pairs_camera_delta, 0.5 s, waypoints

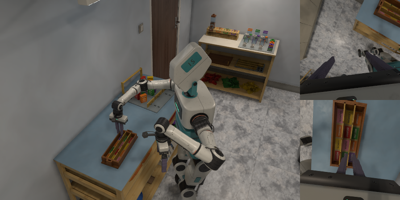R -227 244 1929, 1 79 61, -92 -23 32, 20. L 63 326 1384, 2 79 61, -15 -60 78, 128. Base. Camera 1481, -2 -79 -61

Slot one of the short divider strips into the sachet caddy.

R: position x=+67 y=-123 z=+138 rotation rx=+0.2 ry=+2.9 rz=+1.2 | L: position x=+0 y=+0 z=+0 rotation rx=-0.1 ry=+0.0 rz=+0.0 | base forward=+0 left=+0 turn_left=+0.0
